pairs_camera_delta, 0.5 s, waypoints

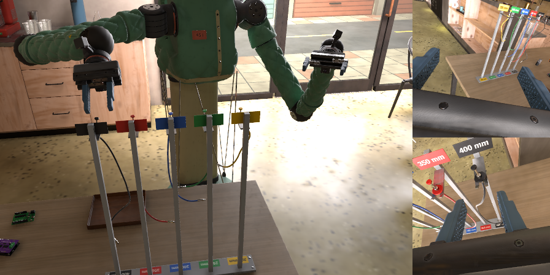R -260 -75 855, 16 87 -47, -99 13 -9, 44. L 390 -227 1179, -41 50 -76, -91 -18 37, 110. Camera 815, -1 -88 -48

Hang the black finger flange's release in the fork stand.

R: position x=-13 y=-59 z=+82 rotation rx=+6.0 ry=-4.5 rz=+2.6 | L: position x=+0 y=+0 z=+0 rotation rx=+0.0 ry=+0.0 rz=+0.1
